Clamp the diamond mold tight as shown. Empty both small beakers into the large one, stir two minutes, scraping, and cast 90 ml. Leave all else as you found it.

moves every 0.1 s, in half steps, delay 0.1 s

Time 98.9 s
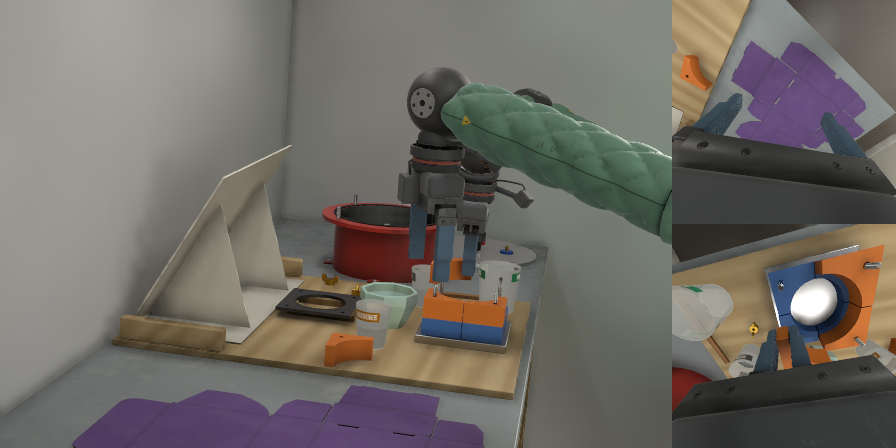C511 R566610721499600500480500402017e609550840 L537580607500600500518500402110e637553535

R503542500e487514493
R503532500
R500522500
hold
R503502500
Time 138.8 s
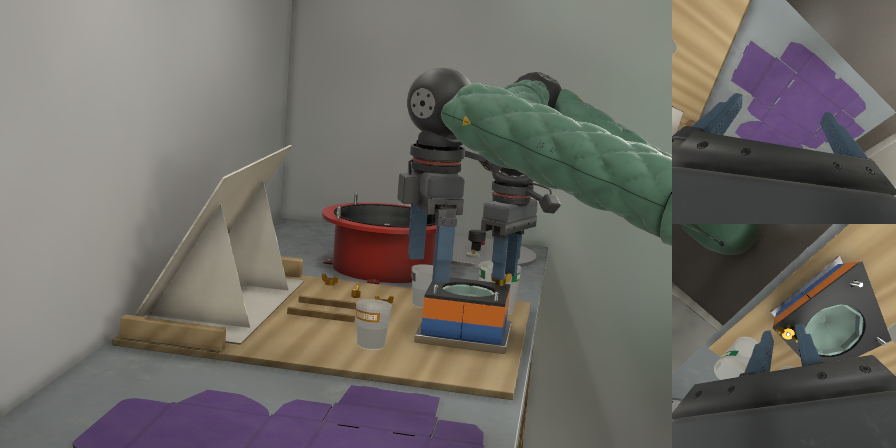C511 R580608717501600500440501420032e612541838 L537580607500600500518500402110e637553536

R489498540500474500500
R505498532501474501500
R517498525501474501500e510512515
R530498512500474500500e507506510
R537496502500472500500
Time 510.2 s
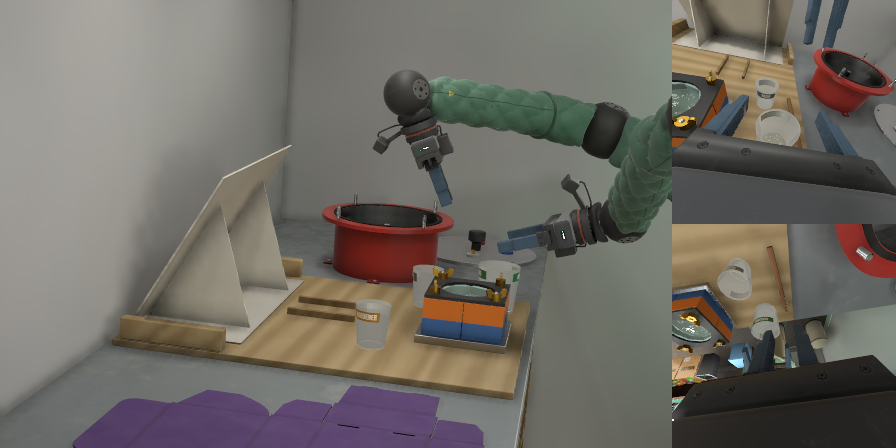C511 R560587768541591495513500599028e649553828 L586597748411533531533500595094e630523619

L534462488
L517480494
hold
hold
hold
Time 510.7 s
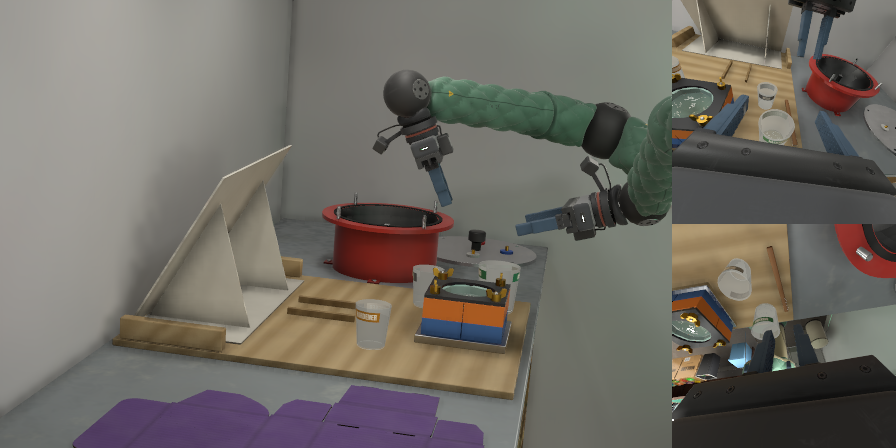C511 R560587768541591495513500599028e649553828 L592591746411533531533500595094e634517615

hold
hold
hold
L503496497
hold
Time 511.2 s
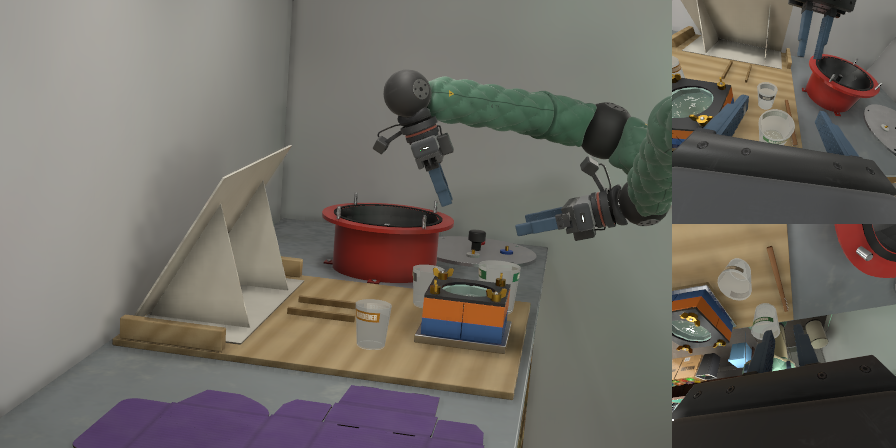C511 R560587768541591495513500599028e649553828 L592591746411532531533500595094e634517615

hold
hold
hold
hold
hold
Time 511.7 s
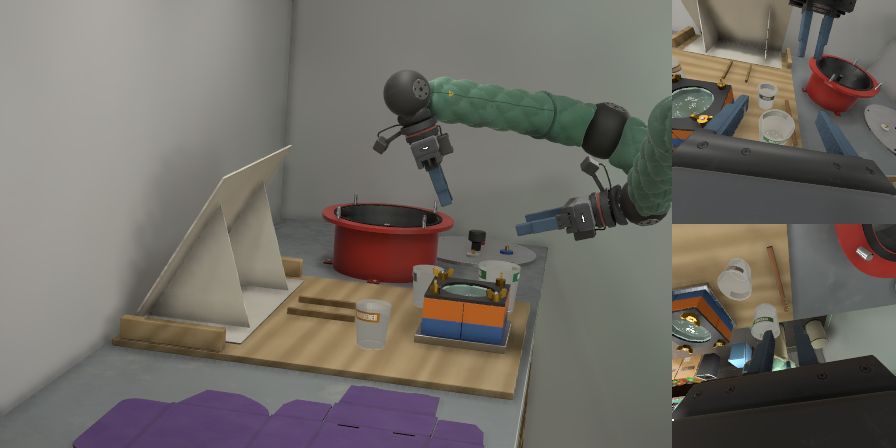C511 R560587768541591495513500599028e649553828 L592591746411533531533500595094e634517615

hold
hold
hold
hold
hold
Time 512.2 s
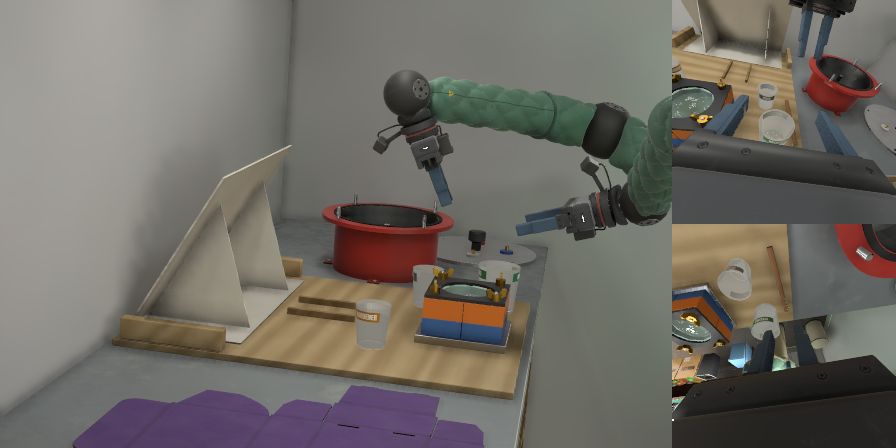C511 R560587768541591495513500599028e649553828 L592591746411533531533500595094e634517615

done
